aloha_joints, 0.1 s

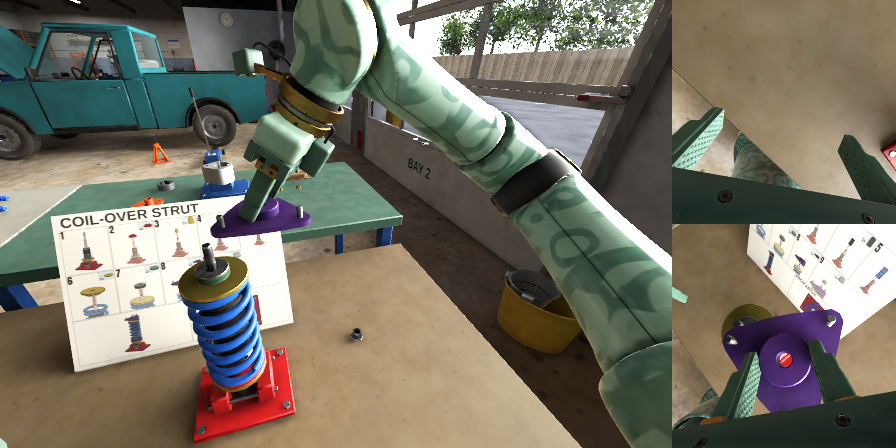R joints 114 43 -60 107 -123 113 -16, 549 -143 362, 37 36 -85, 71 -71 1, 47. L joints 119 53 -103 113 127 -101 111, 502 238 138, 0 0 -100, 35 -94 0, 110. Torso joints 179. Base. Head -33 30. Camera 219 -49 515, 73 -47 -50, -54 -84 0
[2.069, 0.917, -1.795, 1.977, 2.211, -1.765, 1.945, 1.00, 1.995, 0.752, -1.051, 1.861, -2.140, 1.971, -0.279, 0.42, 0.179, 0.000, 0.000, 0.000, -0.568, 0.518]

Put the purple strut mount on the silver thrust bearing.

[2.069, 0.918, -1.795, 1.978, 2.211, -1.764, 1.944, 1.00, 2.004, 0.666, -1.067, 1.854, -2.171, 1.963, -0.206, 0.33, 0.179, 0.000, 0.000, 0.000, -0.567, 0.518]
